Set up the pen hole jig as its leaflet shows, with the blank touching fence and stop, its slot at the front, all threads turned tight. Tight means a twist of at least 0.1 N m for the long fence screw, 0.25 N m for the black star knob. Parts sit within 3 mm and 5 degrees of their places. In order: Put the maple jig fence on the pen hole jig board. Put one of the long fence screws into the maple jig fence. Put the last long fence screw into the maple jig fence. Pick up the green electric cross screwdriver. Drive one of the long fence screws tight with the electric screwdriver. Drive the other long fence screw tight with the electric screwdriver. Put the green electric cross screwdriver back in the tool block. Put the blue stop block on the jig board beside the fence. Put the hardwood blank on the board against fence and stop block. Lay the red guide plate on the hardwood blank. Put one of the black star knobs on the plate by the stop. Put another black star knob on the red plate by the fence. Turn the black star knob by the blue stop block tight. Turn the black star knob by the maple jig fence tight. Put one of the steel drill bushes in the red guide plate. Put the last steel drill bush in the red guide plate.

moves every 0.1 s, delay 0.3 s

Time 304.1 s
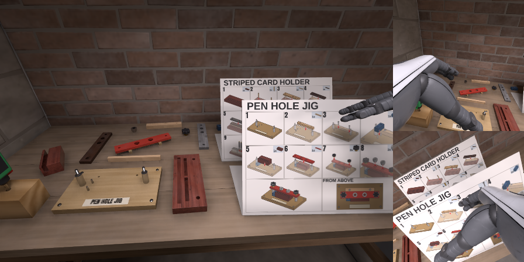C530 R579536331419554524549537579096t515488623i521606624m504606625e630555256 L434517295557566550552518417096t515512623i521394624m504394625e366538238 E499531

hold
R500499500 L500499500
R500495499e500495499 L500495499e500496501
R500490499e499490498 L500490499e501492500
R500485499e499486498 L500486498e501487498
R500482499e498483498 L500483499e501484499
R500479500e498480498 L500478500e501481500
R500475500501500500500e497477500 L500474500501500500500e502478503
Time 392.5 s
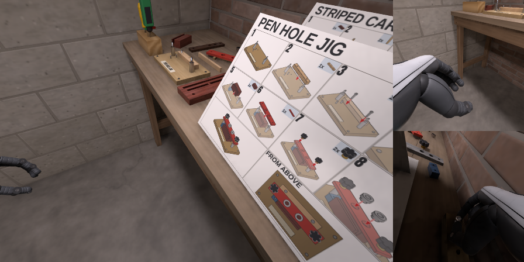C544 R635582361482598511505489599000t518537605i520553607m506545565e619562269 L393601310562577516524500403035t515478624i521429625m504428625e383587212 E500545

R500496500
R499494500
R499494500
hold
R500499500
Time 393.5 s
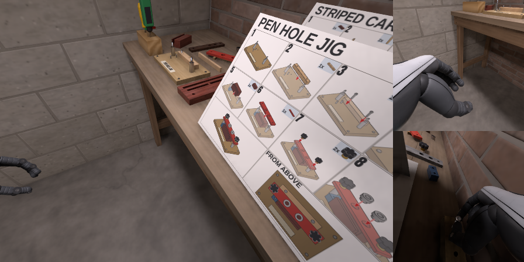C544 R635580361482598511505489599000t517537605i520553607m506545565e619561270 L393601310562577516524500403035t515478624i521429625m504428625e383587212 E500545

R501490490500500502500 L501451501498506509500
R505492481500500503500 L501445501499507510500
R508495473500499505500 L501446501499508509500
R510496468500499506500 L501458501499506507500
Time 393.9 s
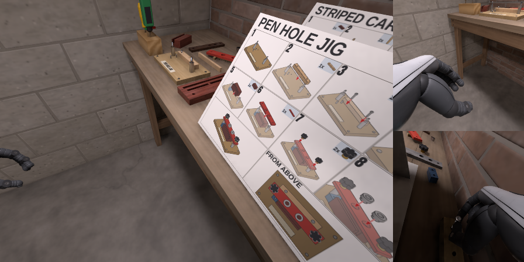C544 R635577360481597511505489599000t517537605i520553607m506545565e619560270 L393590310557582511519500402035t515478624i521429625m504428625e379582214 E500545

R510494466500500506500 L501472500499504505500
R510491465500500506500 L500486500
R511488463500500507500
R511485462500499507500 L500500500
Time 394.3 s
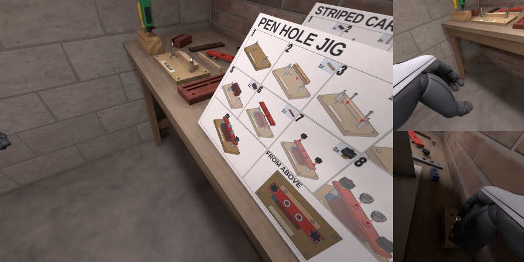C544 R638575348474596512505489599000t517537605i520553607m506545565e624562261 L393571310547588505510500401035t515478624i521429625m504428625e371568222 E500545

R511482461500499507500
R511480460500499507500
R510481462499500507500
R508485470499500505500
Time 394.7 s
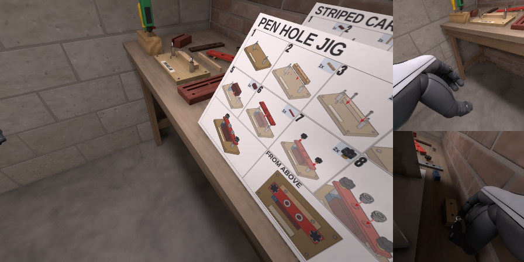C544 R642569333466593512506489599000t517537605i520553607m506545565e629562249 L393568310546588504509500400035t515478624i521429625m504428625e369566223 E500545

R505490480500499504500
R503495489
Rt502503499m500500499
R500501500499500500500
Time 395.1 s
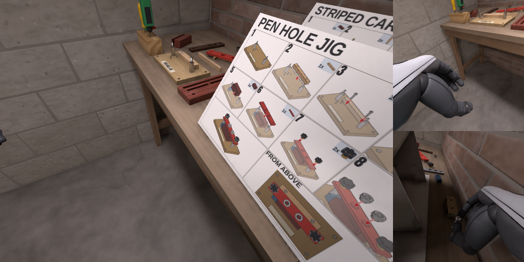C544 R645562318458590513507489599000t517537605i520553607m506545565e631561241 L393568310547588504509500400035t515478624i521429625m504428625e369566223 E500545

hold
R500500500
R500498500 L500498500
R500494499e500495499 L500494500e500496501
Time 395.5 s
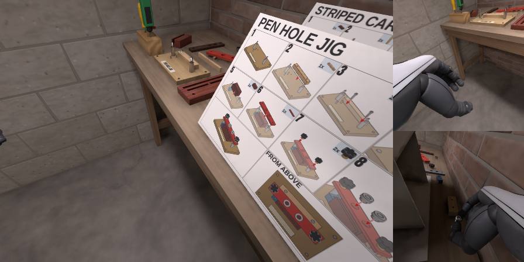C544 R646561317457589512506490599000t519537605i520553607m506545564e631561240 L393568310547588504509500400035t515478624i521429625m504428625e369566223 E500545

R500489499e500490498 L500489500e500492501
R500484499501500500500e500483498 L500484499e501486500
R500480499e499478497 L500480499e500481499
R500476499e500474497 L500475499501500500500e500476499
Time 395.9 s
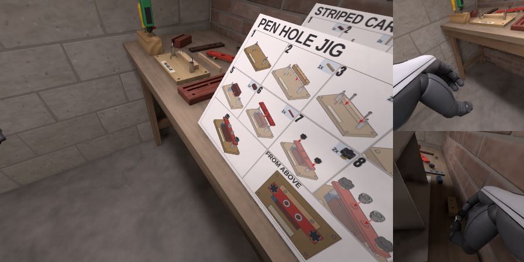C544 R645560317457589512506490599000t519537606i520553607m506545564e632561241 L393568311547588504509500400035t515478624i521429625m504428625e369566224 E500545

R500472500e500471499 L500472499e498474500
R500474500e500473499 L500475500e499475499
R500476500e499475498 L500477500e499475499
R500480500e499477498 L500479500e499476498
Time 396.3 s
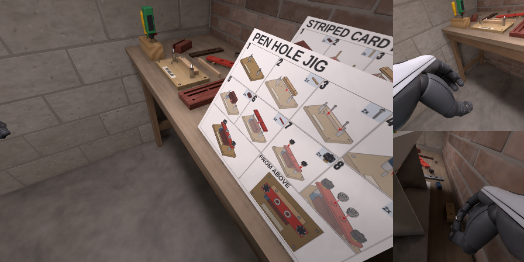C544 R646559322457589513506489599000t519537606i520553607m506545564e632559245 L393566315547588505509501400035t515478624i521429625m504428625e369565229 E500545

R501480500e499477498 L500479500e499476498
R500480500e499478499 L500481500e500477498
R500479500e499477499 L500479500e500476498
R500480501e498477499 L500479500e500476498
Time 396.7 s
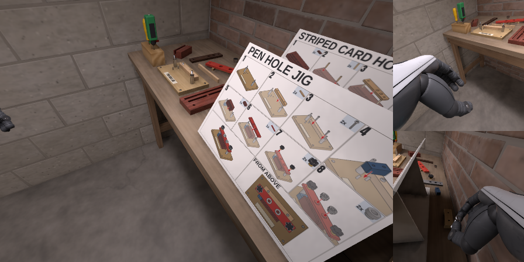C544 R646559325457589512506489599000t519537606i520553607m506545564e631559248 L393566319547588505509501400035t515478624i521429625m504428625e369566232 E500545

R500479501e498476499 L500479500e500475498
R500476500e498475500 L500477500e499473498
R500477500e499476499 L500478500e499474498
R500481500e498479499 L500480501e500477499
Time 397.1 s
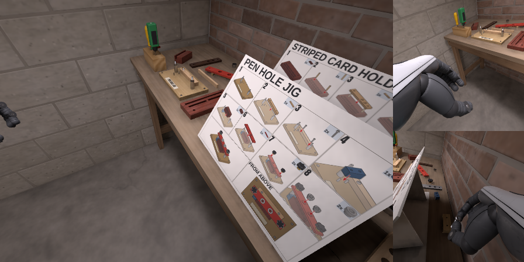C544 R646560329457589512506489599000t519537606i520553607m506545564e631559251 L393567323547588505509501400035t515478624i521429625m504428625e368565235 E500545

R500480500e498478500 L500479501e500476499
R500478501e498476500 L500478500e500475499
R500478500e498476501 L500478500e500475499
R500479500e498477500 L500480500e500476499
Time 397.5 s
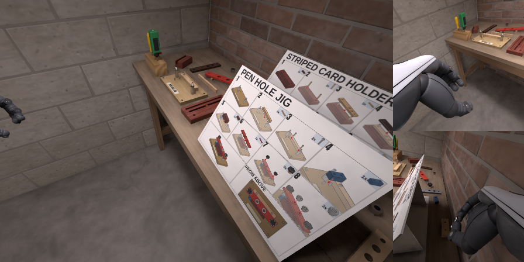C544 R646560333457589513506489599000t519537606i520553607m506545564e630558255 L393567327547588505509501400035t515478624i521429625m504428625e368563238 E500545

R500479501e498477501 L499479500e500476499
R500480501e498477501 L499480500e500477500
R500480500e498478501 L500480501500500500500e501478500
R500483500e498479500 L501483501e501480500
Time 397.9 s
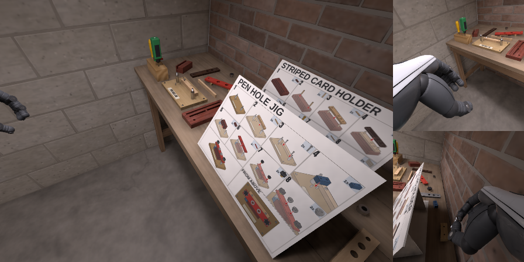C544 R646560336457589513506489599000t519537606i520553607m506545564e629557258 L393567330547588505509501400035t515478624i521429625m504428625e368562241 E500545

R500487501e498482500 L500487501e502484500
R500493501 L500493500499500500500
hold
R500499501499500500500t500502499
